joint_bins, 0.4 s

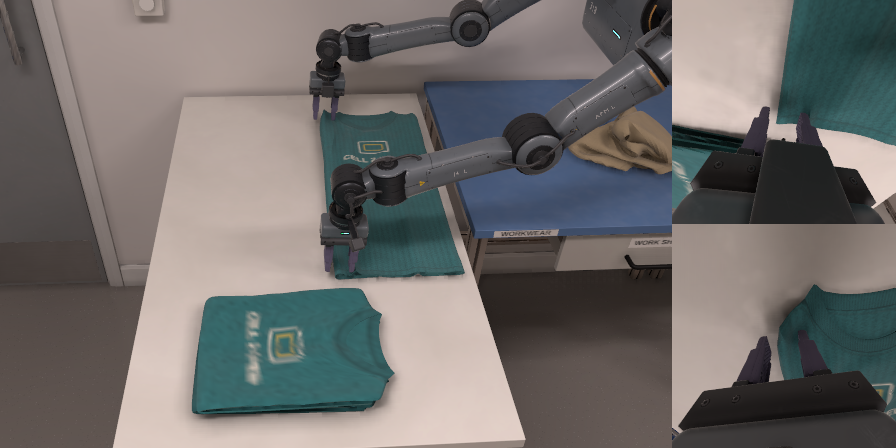R joints 45 6 7 36 2 -78 -100, 664 -341 834, 7 0 -100, -100 1 -7, 40. L joints 45 3 1 38 -4 -78 -89, 668 276 834, 7 0 -100, -100 0 -7, 40. Torso joints 497. Base. Camera 772 1340 1845, -7 -76 -64, -100 7 2

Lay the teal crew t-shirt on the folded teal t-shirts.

126 128 127 133 129 127 129 107 128 128 128 130 128 127 128 110 128 128 128 128
